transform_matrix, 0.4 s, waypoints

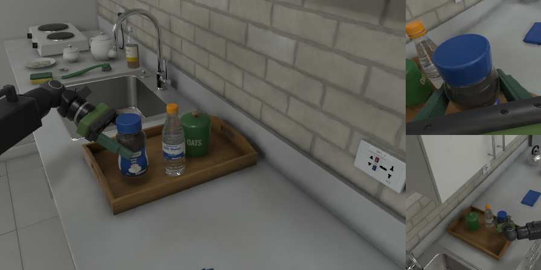R 294 677 134, 88 -1 -47, -2 -100 0, 79. Camera 662 -37 636, -21 83 -51, 97 25 1
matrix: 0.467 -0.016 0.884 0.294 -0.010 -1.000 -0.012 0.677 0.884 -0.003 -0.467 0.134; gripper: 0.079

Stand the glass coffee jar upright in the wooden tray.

matrix: 0.465 -0.016 0.885 0.293 -0.010 -1.000 -0.012 0.676 0.885 -0.003 -0.465 0.096; gripper: 0.069
